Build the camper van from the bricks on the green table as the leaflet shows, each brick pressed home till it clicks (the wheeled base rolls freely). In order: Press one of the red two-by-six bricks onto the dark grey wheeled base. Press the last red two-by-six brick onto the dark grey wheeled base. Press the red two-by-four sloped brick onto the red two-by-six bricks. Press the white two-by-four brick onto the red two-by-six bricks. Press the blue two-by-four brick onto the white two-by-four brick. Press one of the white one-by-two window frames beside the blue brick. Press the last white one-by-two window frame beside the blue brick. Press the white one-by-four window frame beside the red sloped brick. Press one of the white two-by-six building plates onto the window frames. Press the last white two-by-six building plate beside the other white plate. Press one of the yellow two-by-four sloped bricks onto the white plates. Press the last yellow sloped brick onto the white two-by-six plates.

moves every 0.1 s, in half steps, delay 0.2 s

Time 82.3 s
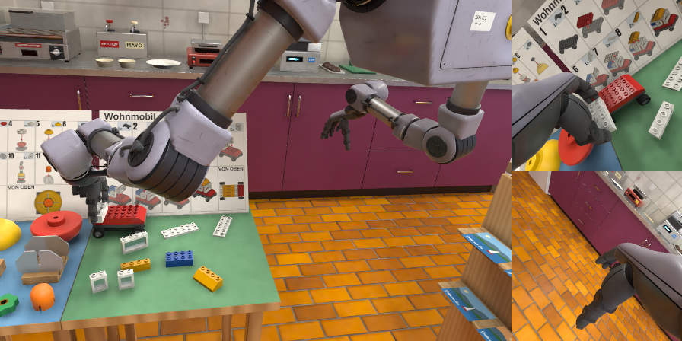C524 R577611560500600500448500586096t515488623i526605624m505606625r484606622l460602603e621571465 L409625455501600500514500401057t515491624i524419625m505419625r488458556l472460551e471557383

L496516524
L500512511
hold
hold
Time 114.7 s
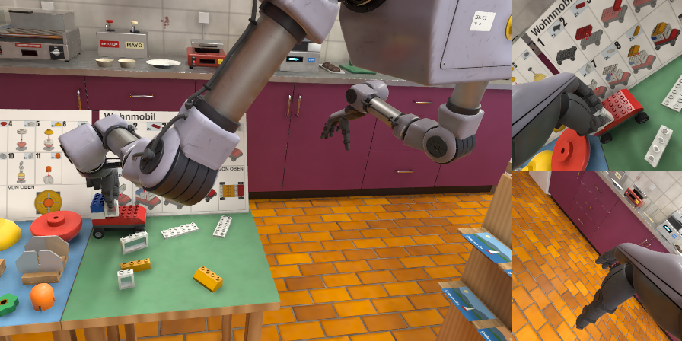C524 R577611560500600500448500586096t515488623i526605624m505606625r484606622l460602603e621571466 L416623457502600503517502401009t516466624i521441626m505442625r488457556l472460551e474558377

L499502502
L500500504
hold
hold
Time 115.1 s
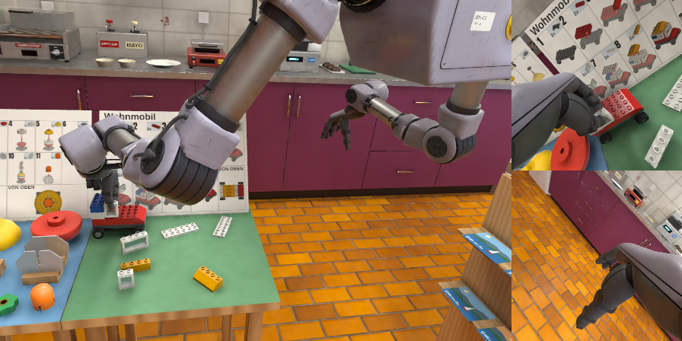C524 R577611560500600500448500586096t515488623i526605624m505606625r484606622l460602603e621571466 L416624458502600503517502401009t516466624i521441626m505442625r488457556l472460551e474559378

L499500497
L501500494
L501500494
hold
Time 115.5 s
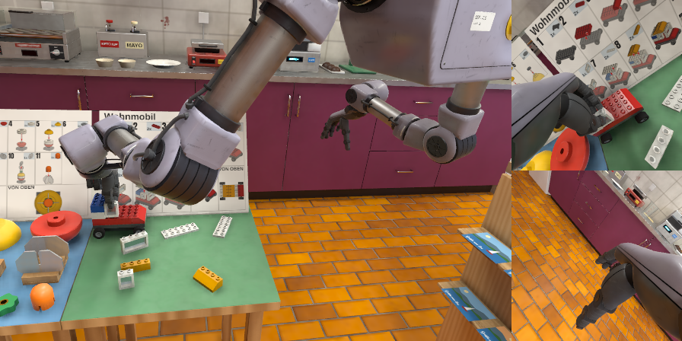C524 R577611560500600500448500586096t515488623i526605624m505606625r484606622l460602603e621571466 L416624457502600503517502401009t516466624i521441626m505442625r488457556l472460551e474558377

L499502502
L499502506
L501504503
L503506499t504465483m500516492
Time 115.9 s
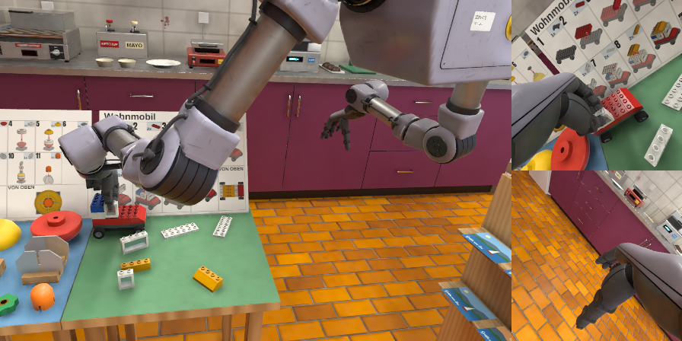C524 R577611560500600500448500586096t515488623i526605624m505606625r484606622l460602603e621571466 L416624457502600503517502401009t516466624i521441626m505442625r488457556l472460551e474558378

hold
L502504496
hold
hold
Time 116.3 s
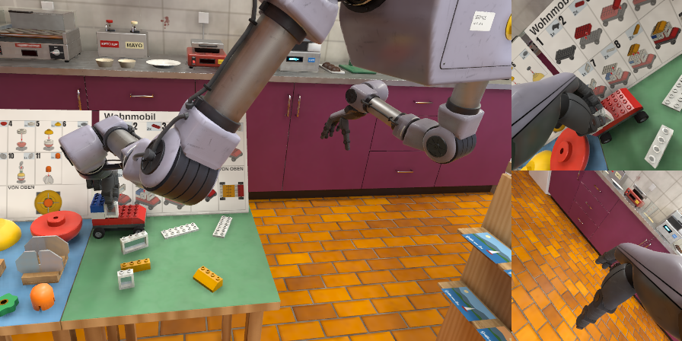C524 R577611560500600500448500586096t515488623i526605624m505606625r484606622l460602603e621571466 L416624457502600503517502401009t515466624i521442626m505442625r488457556l472460551e474558378

hold
L502506496
L502510496498500499500
L504516495
L504518495
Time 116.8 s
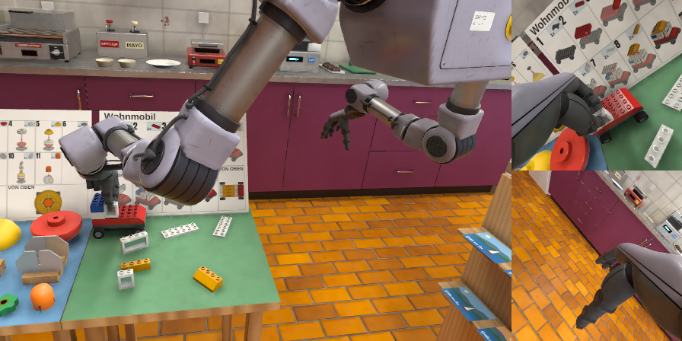C524 R577611560500600500448500586096t515488623i526605624m505606625r484606622l460602603e621571466 L416624457502600503517502401009t515466624i521442626m505442625r488457556l472460551e474559378

hold
hold
hold
hold
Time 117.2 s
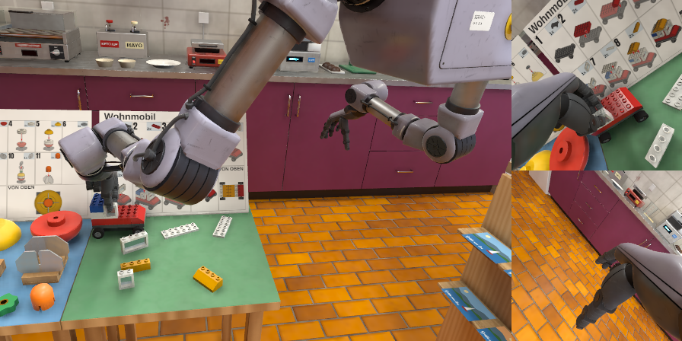C524 R577611560500600500448500586096t515488623i526605624m505606625r484606622l460602603e621571466 L415625457502600503517503401009t515466624i521442626m505442625r488457556l472460551e475559378

L503508497t504469486i498520491m500515493
L501504498t502485495i499509497m500507497
L498502499t500500499i500499500m500501500
L498500499500500500500t500500499m500499500
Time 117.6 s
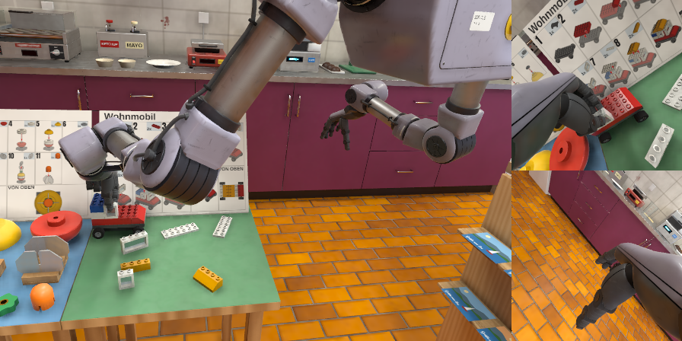C524 R577611560500600500448500586096t515488623i526605624m505606625r484606622l460602603e621572466 L415625457502600503517502401010t515466624i521442626m505442625r488457556l472460551e474559378

L500500500t500500499i500499500
L500500500t500499500m500499500
Lt500501501i500499500m500498500
Lt500504500i501494499m500494499r500501502l500501501
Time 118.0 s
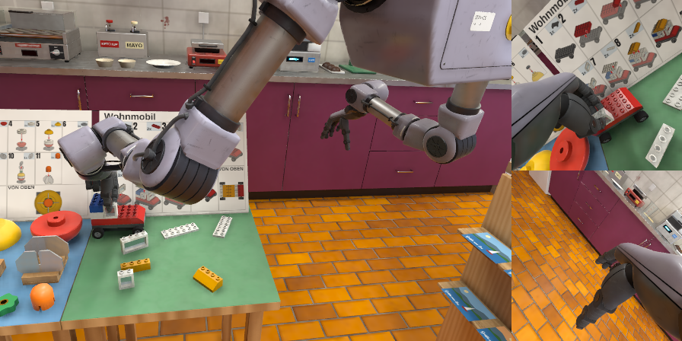C524 R577611560500600500448500586096t515488623i526605624m505606625r484606622l460602603e621572466 L415625457502600503517502401014t515469623i522440626m505440625r488457556l472460551e474559378

Lt500508500i501491499m500492500r500501505l500501504
L500498500t500505500i501494500m500495500r500501505l501502505
L500492500r500501506l500502505
L500486500r500501505l500501504
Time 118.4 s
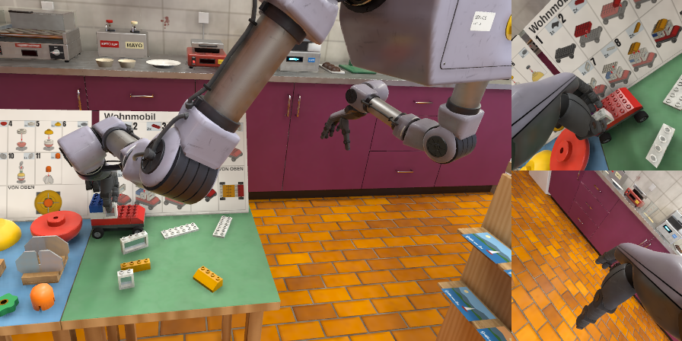C524 R577611560500600500448500586096t515488623i526605624m505606625r484606622l460602603e621571466 L415624457502600503517502401028t515475624i522432625m505432625r488459560l473461555e474558378

L500482500r500501504l500500503
L501478498
L504474491500498500500l500500501
L508472482
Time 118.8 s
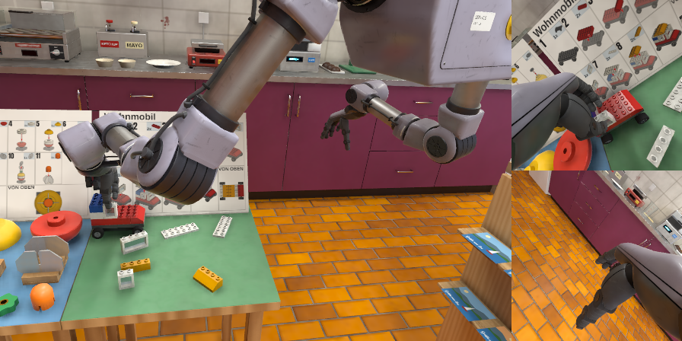C524 R577611560500600500448500586096t515488623i526605624m505606625r484606622l460602603e621571466 L415621457502600502517502401028t515475624i522432626m505432625r489460565l473462559e473557376

L518482460500496500500
L530496439500492500500
L540510421500490500500
L543516414498490499500
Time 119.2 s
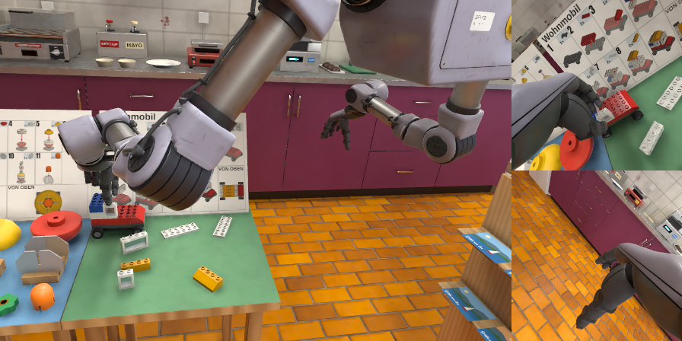C524 R577611560500600500448500586096t515488623i526605624m505606625r484606622l460602603e621571466 L419617449501600502520502402028t515475624i522432626m505432625r489460566l473462559e473553363

L544522408497490501500
L545526406499490502500
L545530411499490502500
L542532418497490501500
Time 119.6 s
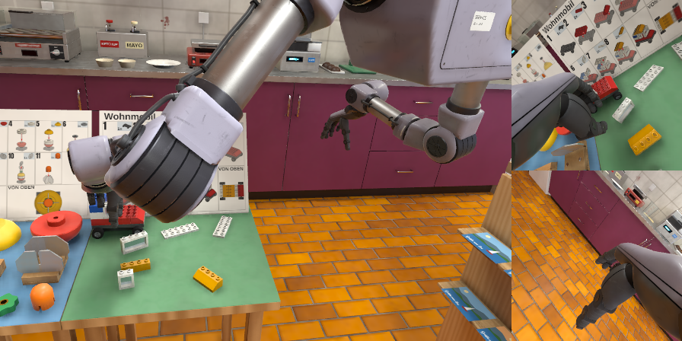C524 R577611560500600500448500586096t515488623i526605624m505606625r484606622l460602603e621571466 L429621429500600501528501404028t515475624i522432626m505432625r489460566l473462559e477542343

L537530429498492499500
L529528441500494500500
L520528456500494500500
L512526474
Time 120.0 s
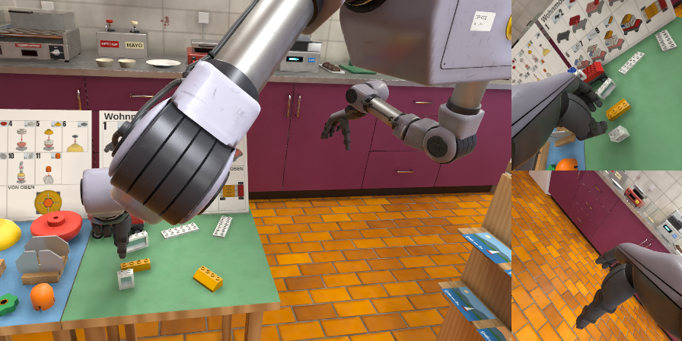C524 R577611560500600500448500586096t515488623i526605624m505606625r484606622l460602603e621571466 L437627414500600500534501406028t515475624i522432625m505432625r489460566l473462559e482536333

L504514491500498500500
hold
hold
hold
